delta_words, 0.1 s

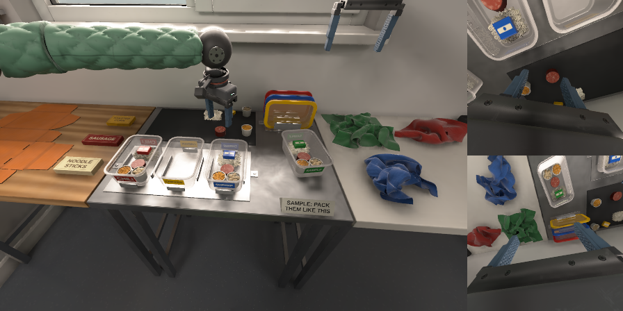R 296 129 543, 0 100 0, -100 0 8, 110. L -46 345 554, 1 100 7, -78 -4 63, 65. Head 5 42. Camera 1267, 0 68 74, 100 0 0

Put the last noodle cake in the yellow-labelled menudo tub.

R right 0 tipaway 0 L left 9 down 2 away 30 tipaway 1 cw 10
